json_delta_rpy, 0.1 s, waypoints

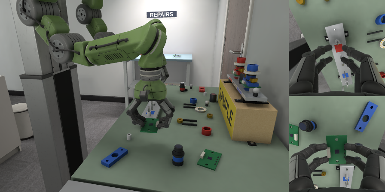R 421 -288 79, 1 0 -100, -100 1 -1, 38, tips 18 -29 132, 18 24 129, -18 29 131, -18 -29 130. L 376 96 104, 1 0 -100, 97 -26 1, 24, tips 18 20 146, 18 -20 147, -18 -19 146, -18 19 146. Base. Camera 520 -832 366, -20 92 -33, 98 21 -2

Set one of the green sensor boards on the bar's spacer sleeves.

{"right": {"position": {"x": -0.1, "y": 0.0, "z": 3.0}, "rotation": {"roll": 0.1, "pitch": 0.4, "yaw": 0.0}, "thumb": {"thumb_x": 0.0, "thumb_y": -0.4, "thumb_z": 0.8}, "index": {"index_x": 0.0, "index_y": 0.2, "index_z": 0.1}, "middle": {"middle_x": 0.0, "middle_y": -5.4, "middle_z": -1.9}, "ring": {"ring_x": 0.0, "ring_y": 4.4, "ring_z": -1.9}}, "left": {"position": {"x": 0.4, "y": -0.1, "z": -0.8}, "rotation": {"roll": 0.5, "pitch": 0.0, "yaw": -0.2}, "thumb": {"thumb_x": 0.0, "thumb_y": -0.7, "thumb_z": 0.0}, "index": {"index_x": 0.0, "index_y": 0.5, "index_z": -0.1}, "middle": {"middle_x": 0.0, "middle_y": -0.4, "middle_z": 0.1}, "ring": {"ring_x": 0.0, "ring_y": 0.4, "ring_z": 0.1}}, "base": {"forward": 0.2, "left": -0.2, "turn_left": 0.0}}
